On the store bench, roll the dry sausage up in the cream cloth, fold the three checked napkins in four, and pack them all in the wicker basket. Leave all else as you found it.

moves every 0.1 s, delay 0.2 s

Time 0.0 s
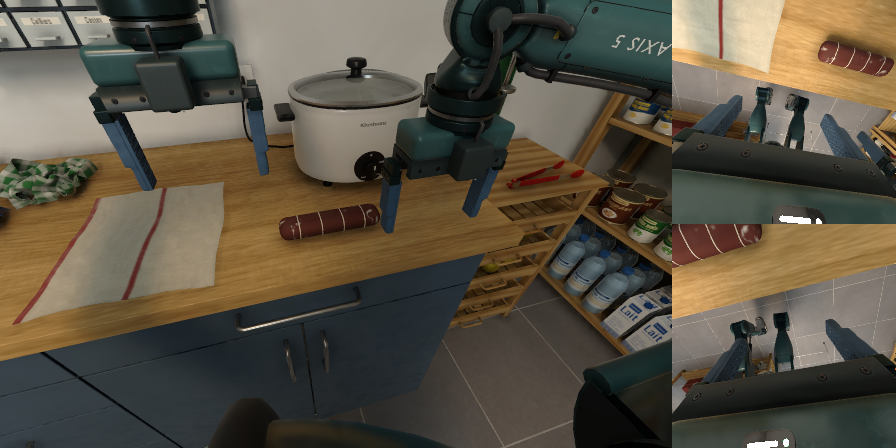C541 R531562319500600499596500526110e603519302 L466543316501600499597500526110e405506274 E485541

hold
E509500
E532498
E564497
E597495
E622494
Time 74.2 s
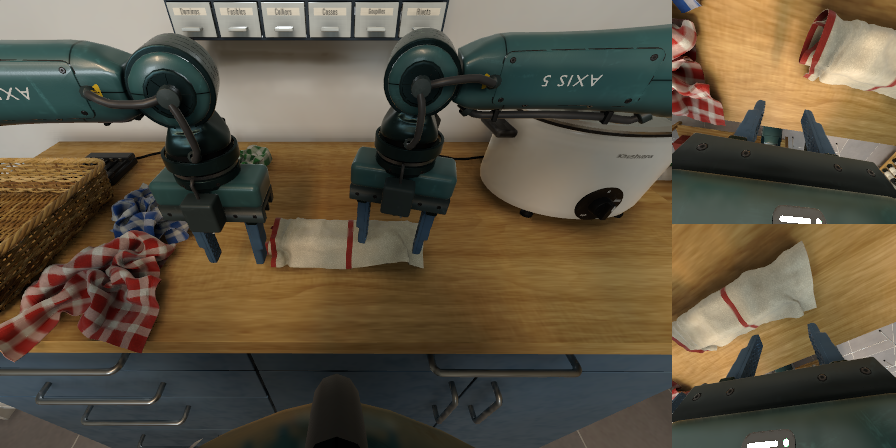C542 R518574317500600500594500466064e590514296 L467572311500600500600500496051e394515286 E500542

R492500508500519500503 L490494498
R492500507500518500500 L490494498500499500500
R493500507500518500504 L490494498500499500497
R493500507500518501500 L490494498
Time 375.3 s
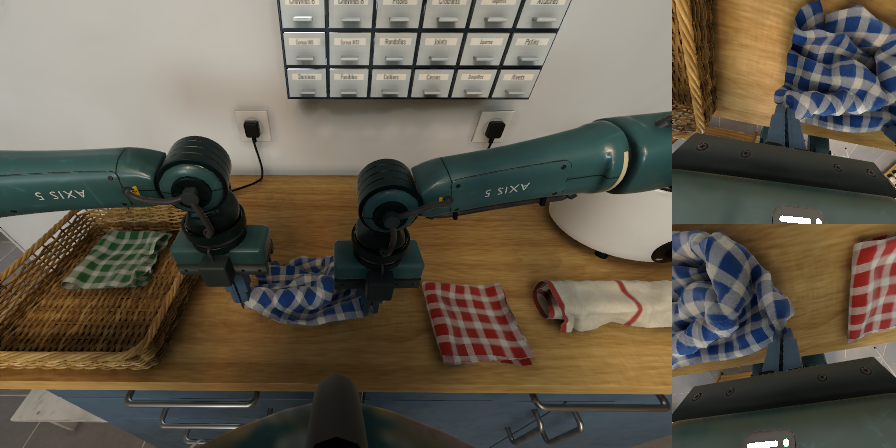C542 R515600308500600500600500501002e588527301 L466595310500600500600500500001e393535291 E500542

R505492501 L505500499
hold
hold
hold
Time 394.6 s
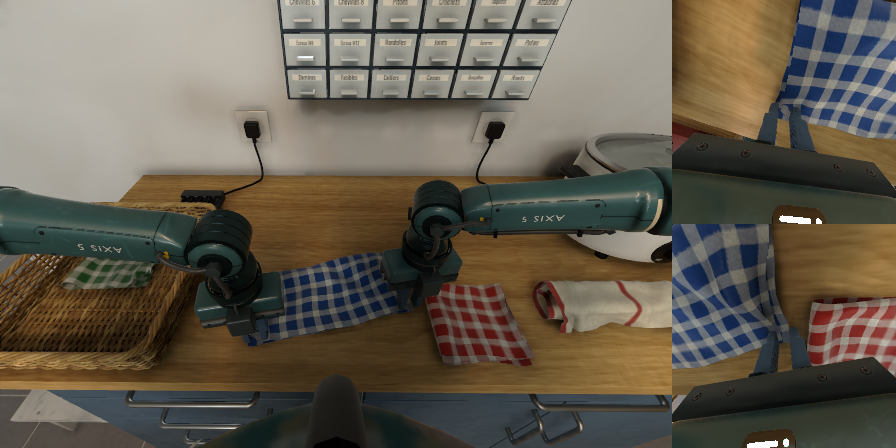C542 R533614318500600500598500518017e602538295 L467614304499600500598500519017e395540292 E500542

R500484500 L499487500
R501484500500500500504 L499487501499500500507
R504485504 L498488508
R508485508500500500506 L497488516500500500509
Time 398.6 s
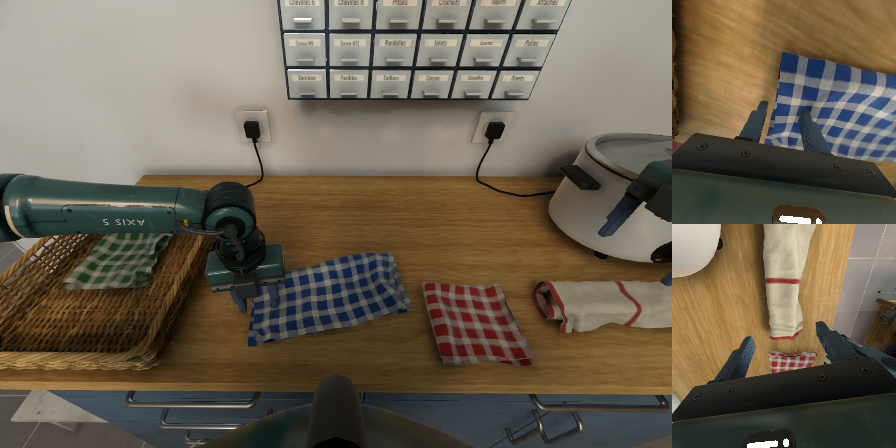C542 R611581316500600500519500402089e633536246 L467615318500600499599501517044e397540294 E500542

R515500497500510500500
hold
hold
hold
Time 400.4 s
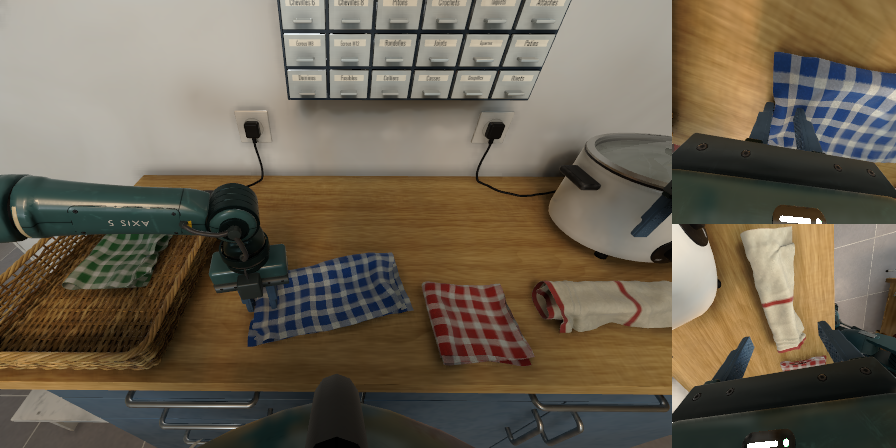C542 R619580315500600500500500400090e634537242 L468615319500600500599500517029e398541295 E500542

L503503501
L502502501500500500495
L502502500
L502502500500500501496
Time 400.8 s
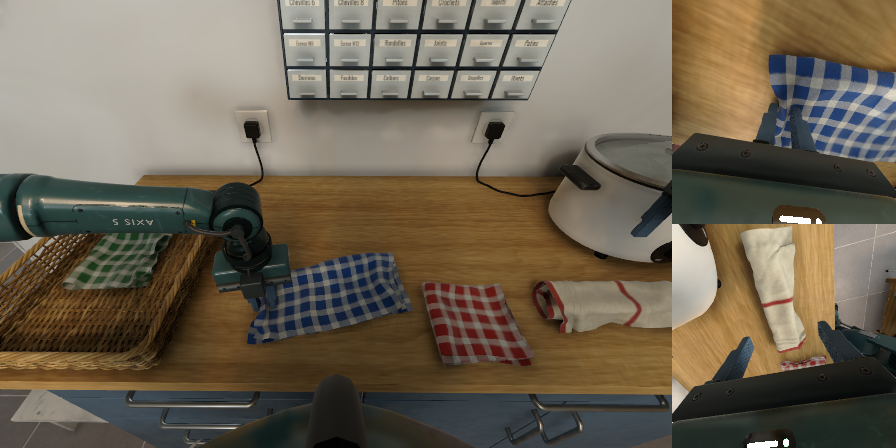C542 R619580315500600500500500400090e634537243 L469615319500600500599500517019e399541296 E500542

L503502500
L502502500500500500497
L502503500
L502502500499500500495
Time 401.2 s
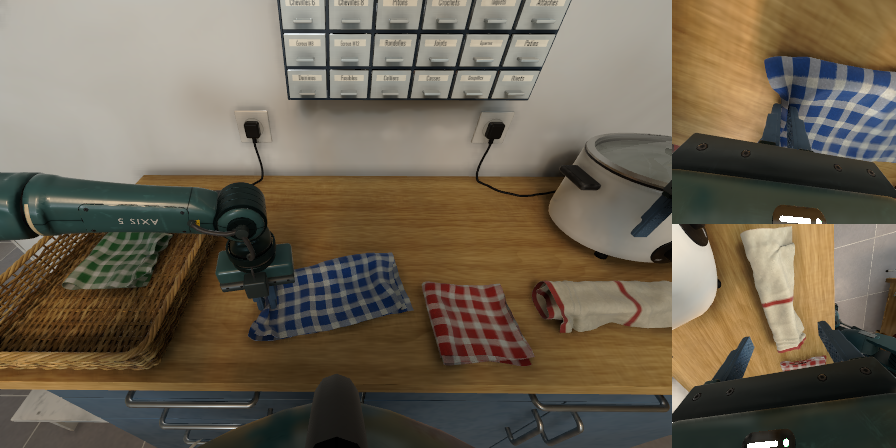C542 R619580315500600500500500400090e634537242 L470615319500600500599500517006e400541297 E500542

L503502501
L503503501
L502502500
hold
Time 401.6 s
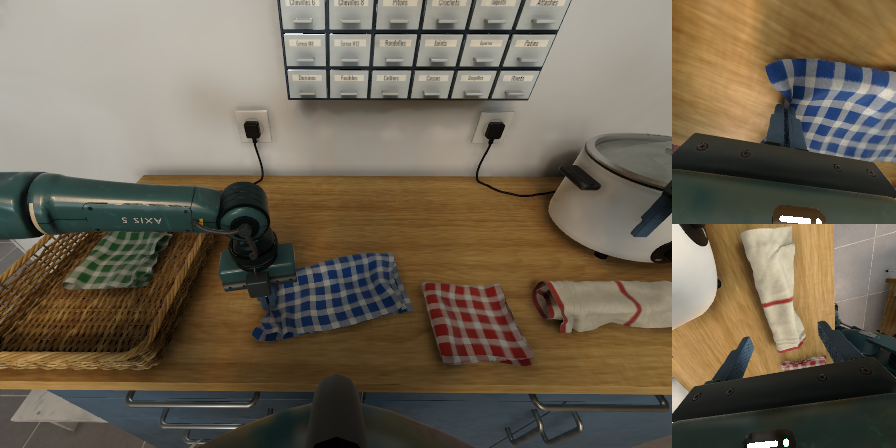C542 R619580315500600500500500400090e634537242 L471615319500600499599500517003e401541297 E500542

hold
hold
hold
L501497500
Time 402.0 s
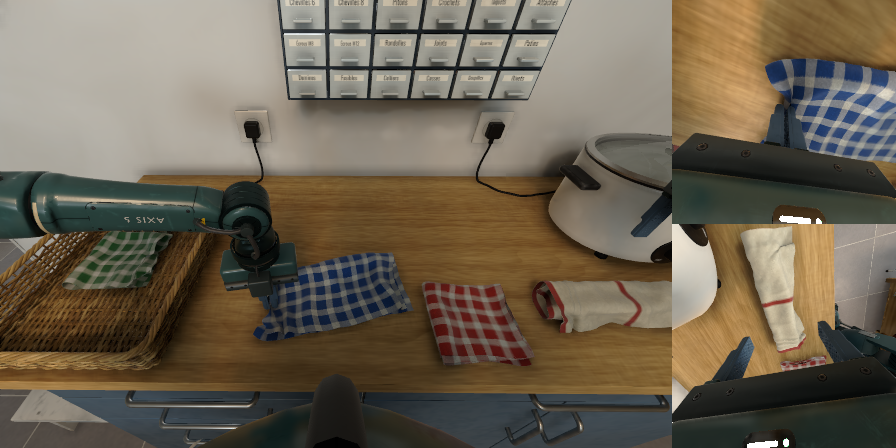C542 R620580315500600500500500400090e634537242 L472615319500600500599500517003e401541297 E500542

L502491500
L503486500
L503485500
L502486500
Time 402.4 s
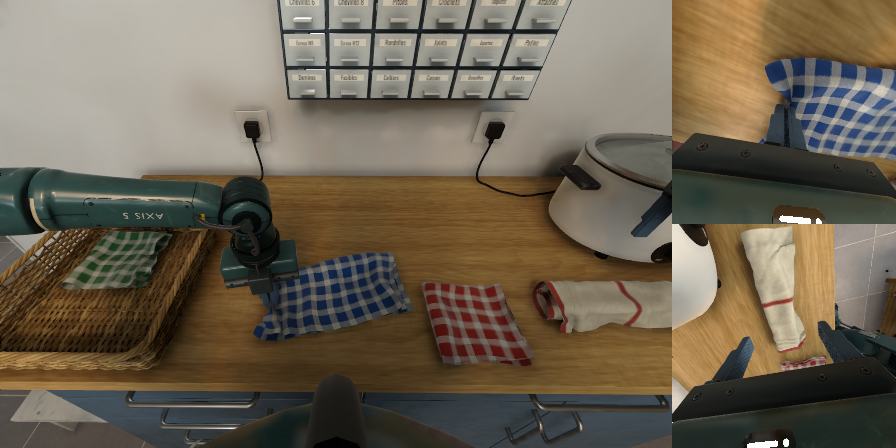C542 R620580315500600500500500400090e634537242 L472612319500600499599500517003e401540297 E500542

L502487501
L501492500
hold
L500500500
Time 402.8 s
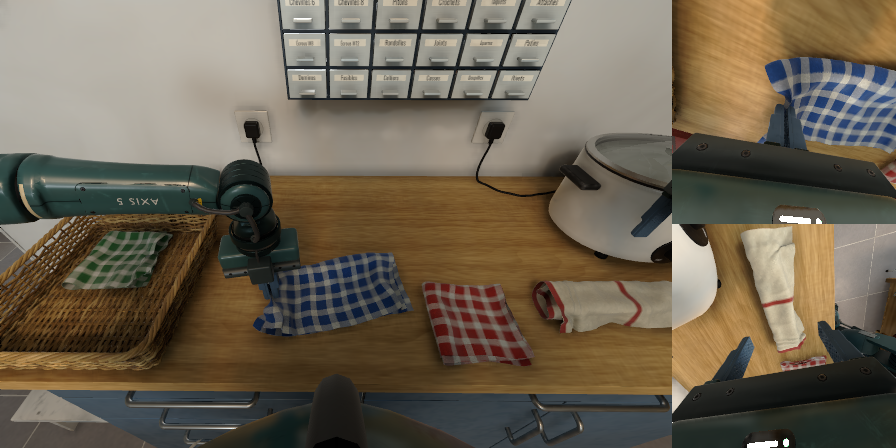C542 R620580315500600500500500400090e634537242 L473607320500600499599500517003e402538297 E500542

hold
L501499501
L506491502500499502500
L511483503500499504500
L513481503500500505500
L514483503499500505500e520487509
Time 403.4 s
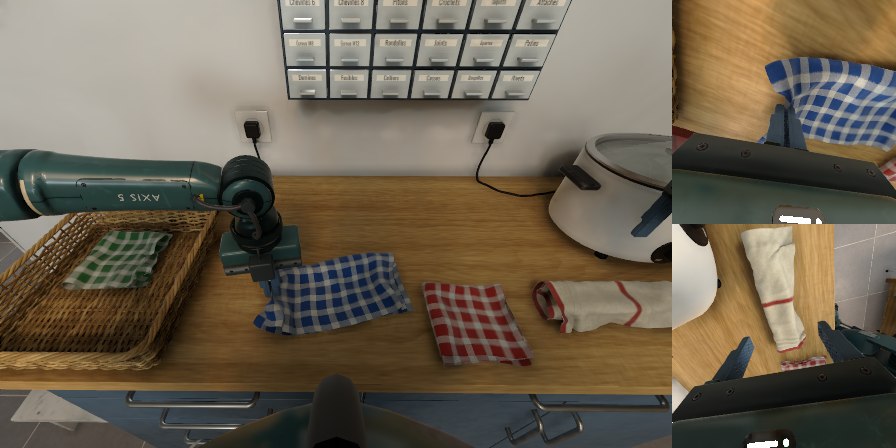C542 R620580315500600500500500400090e634537242 L474605320499600499598501517003e403537298 E500542

L514486503499499504500e523489509
L515488504499500504500e522490508
L515490503499500504500
L516492503500499504500
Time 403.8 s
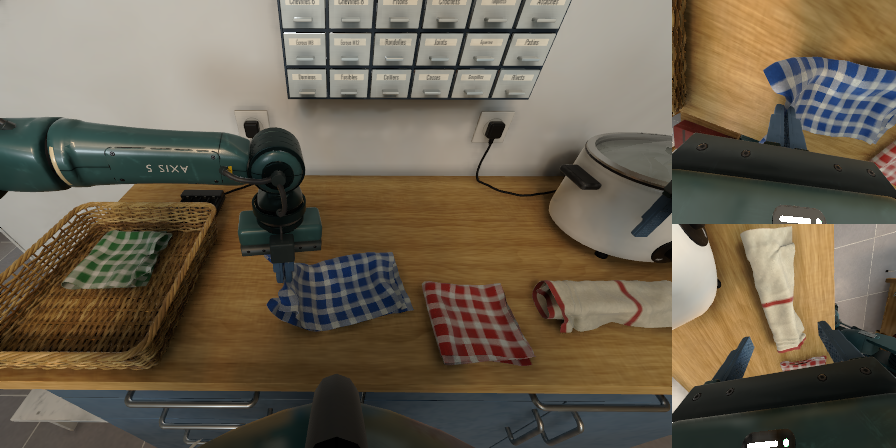C542 R620580315500600500500500400090e634537242 L481596321491600498598509518003e414530303 E500542

L517493504500499504500
L517494504500500504500
L517496504500500504500
L518497504499500503500
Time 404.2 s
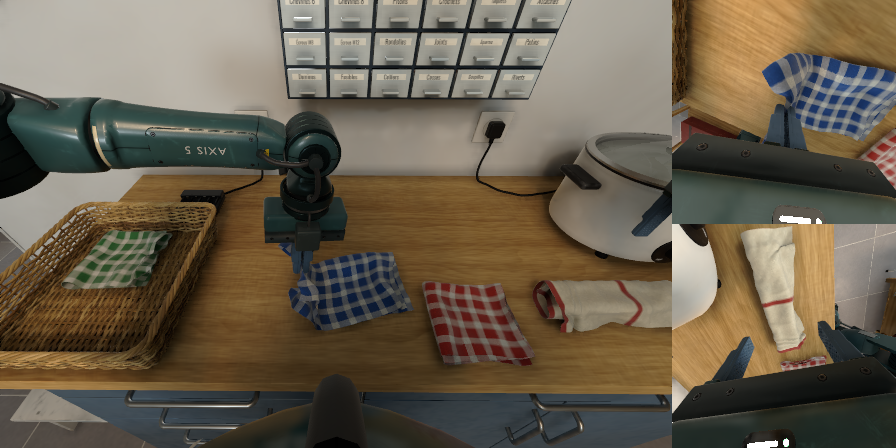C542 R620580315500600500500500400090e634537242 L489593323485599497597515518003e425528306 E500542

L519498504499500503500
L519500504500500504500
L519501504500499504500
L519501505499499504500
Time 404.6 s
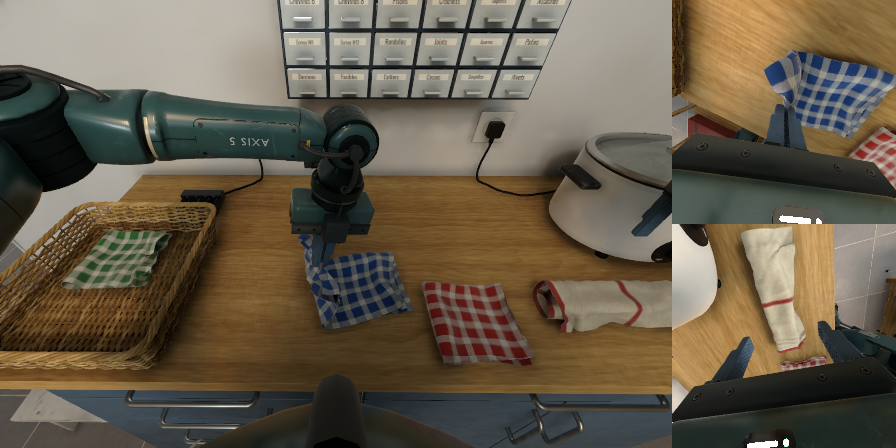C542 R620580315500600500500500400090e634537242 L497592324480598496596520518003e436528308 E500542

L518503505499500504500
L517506504500500504500
L517507503500500503500
L517508504500500503500
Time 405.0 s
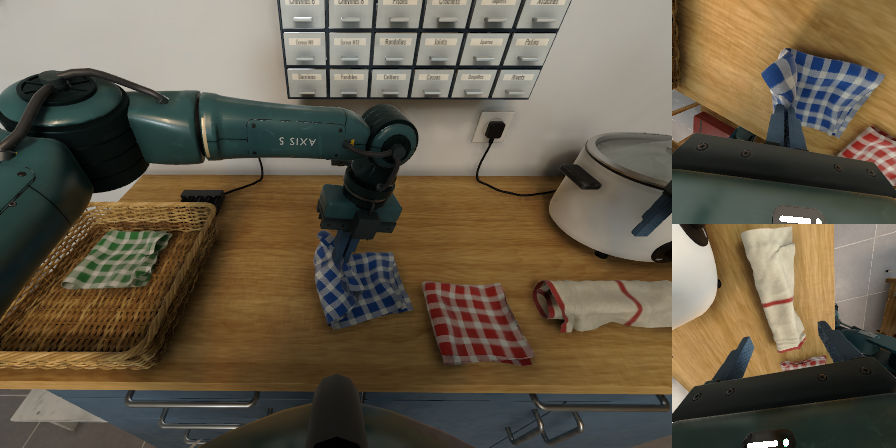C542 R619580315500600500500500400090e634537242 L504592326475597494595526519003e445529308 E500542

L517509504500499504500
L517510504499499504500
L516511504499500504500
L515513504500500504500
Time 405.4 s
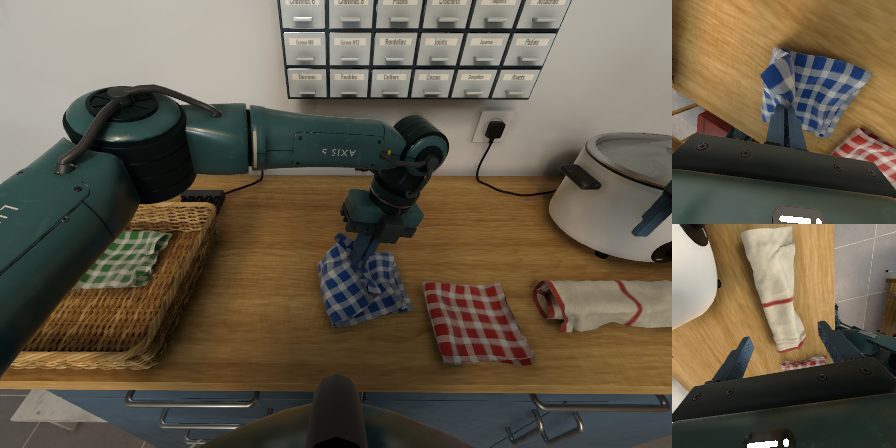C542 R620580315500600500500500400090e634537242 L511596327470595494593531519003e457532307 E500542

L515516504500500504500
L515517503499500504500
L513517502500500503500
Re500501500 L511515502501501502500e518528491
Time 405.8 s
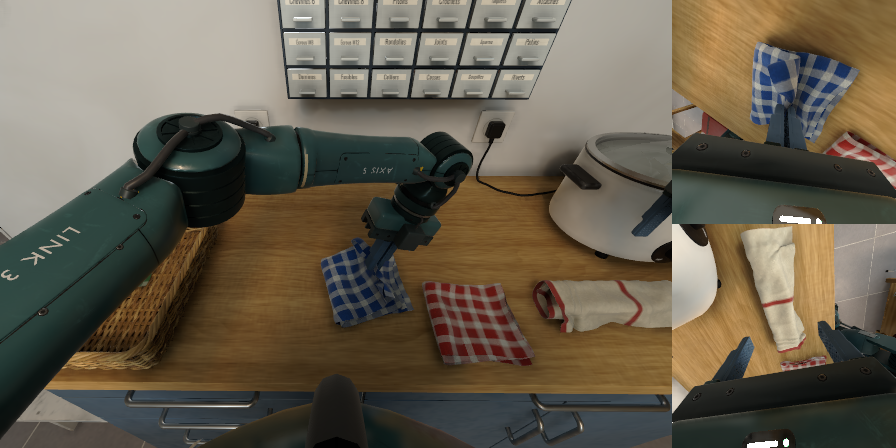C542 R620580315500600500500500400090e634537242 L518602328464593492591537519003e469537304 E500542

L506511502500500501500e508534494
R500500500e500496499 L501506501e502519498
Le501505500
hold
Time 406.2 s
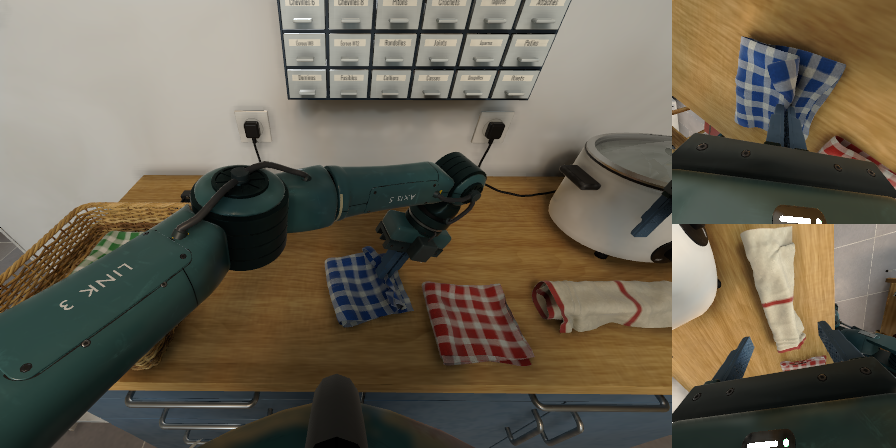C542 R619580315500600499500499400090e634537242 L523609329461591491590540519003e477549300 E500542

hold
L501500500500500499510
L502501500501500498512
L502502500501500497500
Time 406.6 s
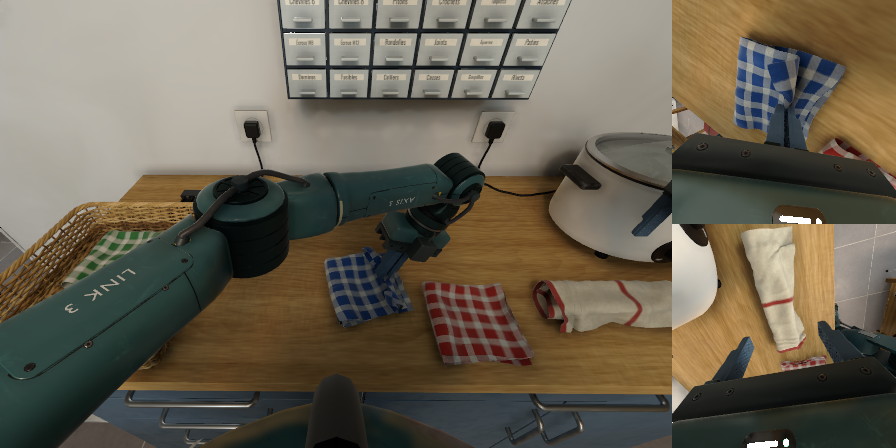C542 R620580315500600500500500400090e634537242 L523608329461591491589540519003e477549300 E500542

L502502500500500497508
L502502500500500497500
L503502501501500497500
L503503501502500494500
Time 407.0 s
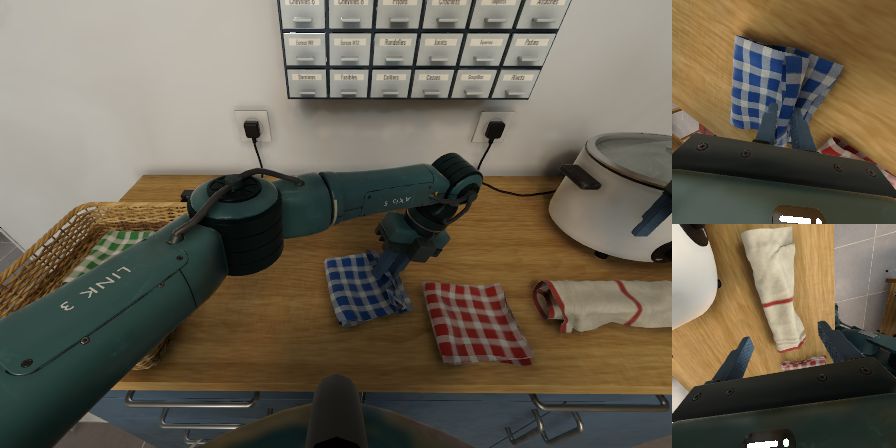C542 R620580315500600500500500400090e634537242 L523609329464593492591537519022e475549301 E500542

L505504500502500490500
L506504501502500489500
L507503501502500489500
L509503501502501490500
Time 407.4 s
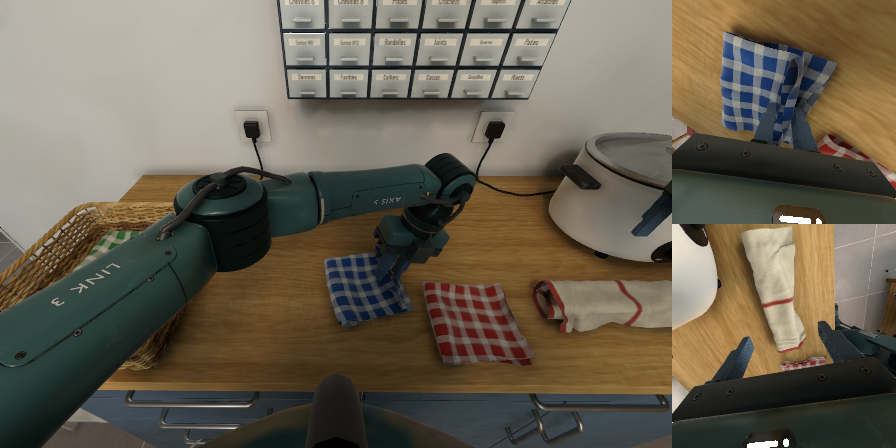C542 R620580315500600500500500400090e634537242 L526611330475597494595525520022e469550304 E500542

L509502502502501492500
L510502502501500493500
L511502502501500492500
L511500502502500492500
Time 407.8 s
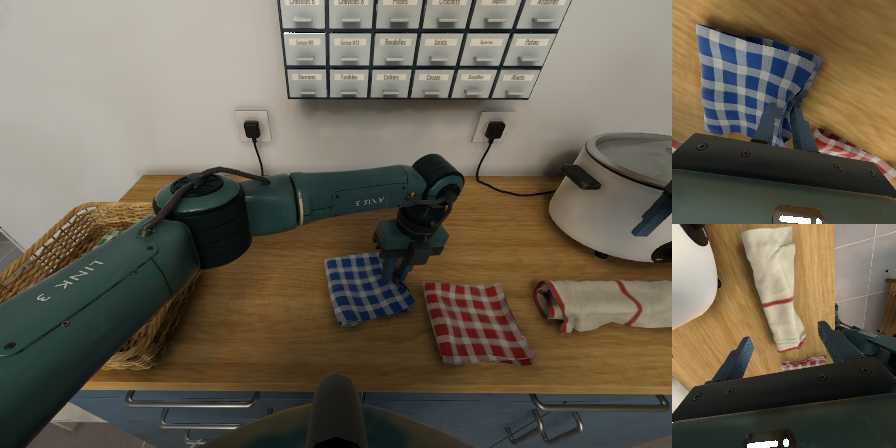C542 R620580315500600500500500400090e634537242 L529612330487599498597513520022e465551305 E500542

L509497502502500493500
L506494502501500496500
L504491501
L501488500
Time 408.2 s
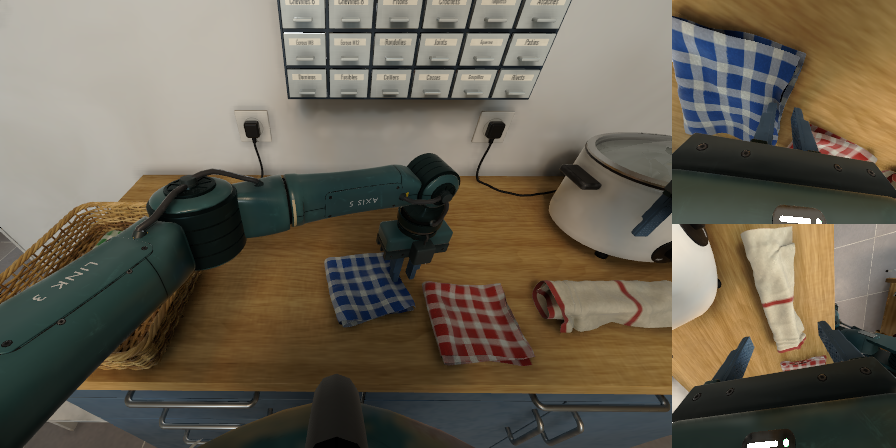C542 R620580315500600500500500400090e634537242 L533611331499600500598501521022e463552306 E500542

L497486500500500500503
L492485499
L487485498500501500503
L483485497500502500500
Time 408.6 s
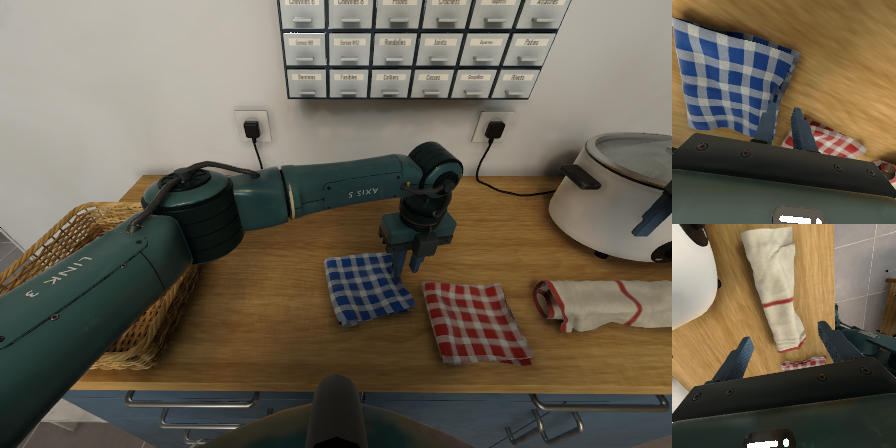C542 R619580315500600500500500400090e634537242 L534606331500600500598500520025e462550306 E500542

L482485497499502500504
L480487497
L479489496500501500503
L477493496500501500500
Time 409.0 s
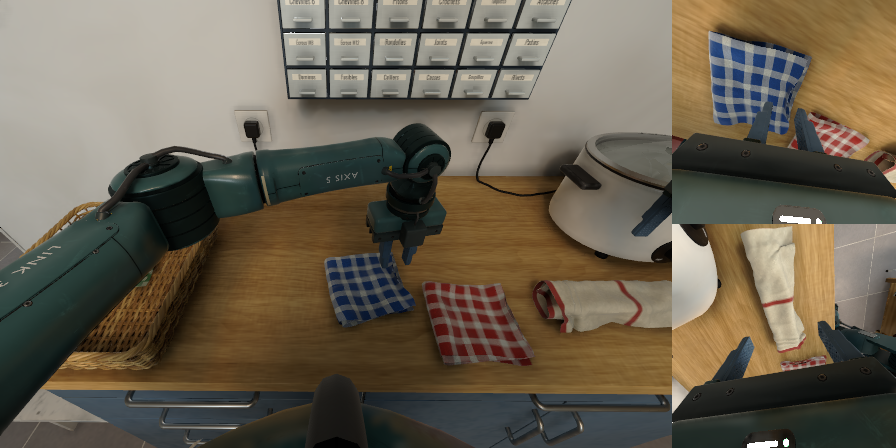C542 R620580315500600500500500400090e634537242 L527600331500600500598500518032e454547308 E500542

L476497496500501500503
L474500495499501501500
L473502495499502501503
L473504495
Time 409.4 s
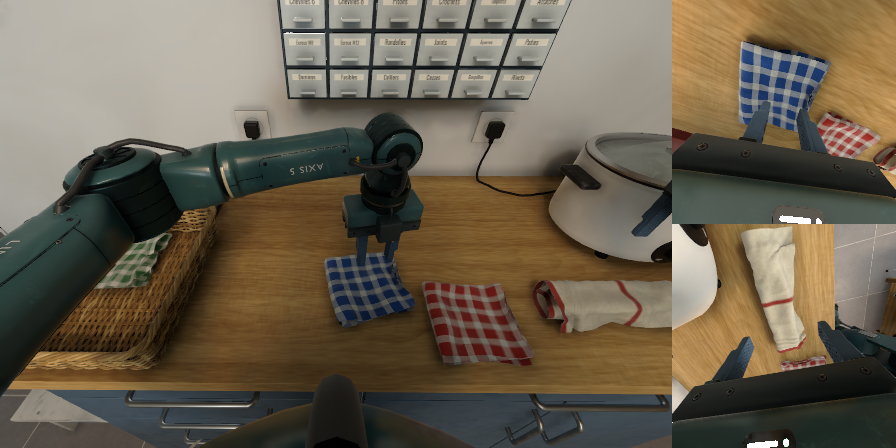C542 R619580315500600500500500400090e634537242 L516596329500600500599500517038e441546309 E500542

L473504495500501500503
L473503495
L475503495499501500500
L485502497
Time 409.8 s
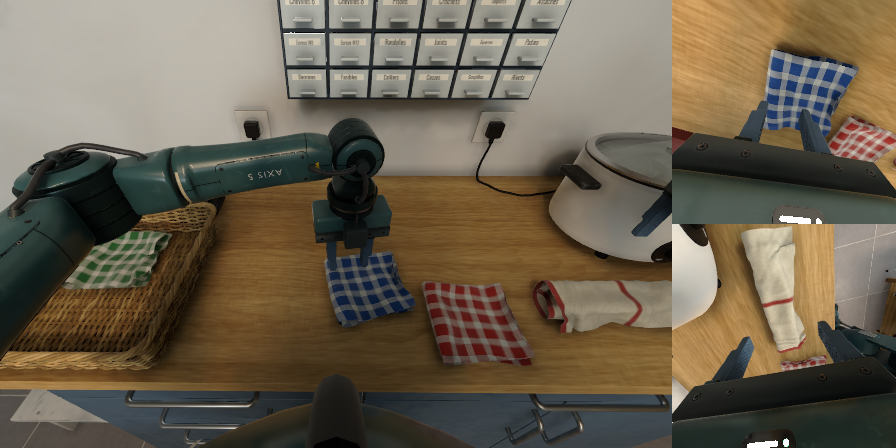C542 R620580315500600500500500400090e634537242 L505598327500600500599500515044e431547308 E500542

hold
hold
hold
hold
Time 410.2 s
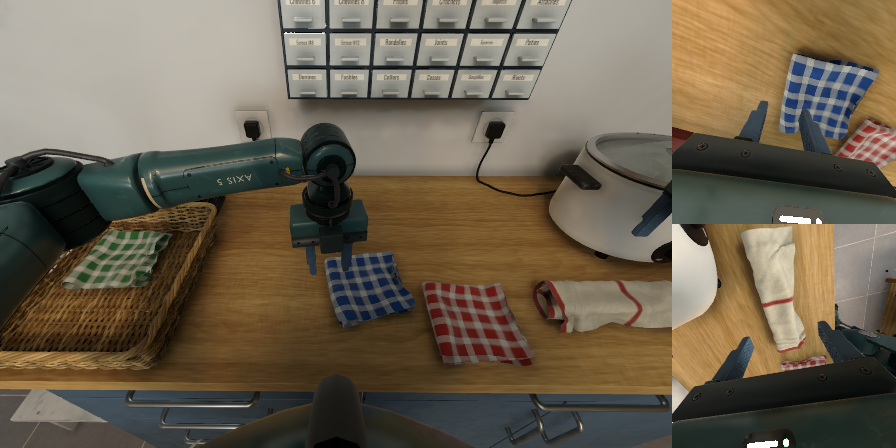C542 R620580315500600500500500400090e634537242 L498598326500600499599500514044e425547307 E500542

L503510500501499500500
L506520501
L507524501500498500500
L507523501500498500500
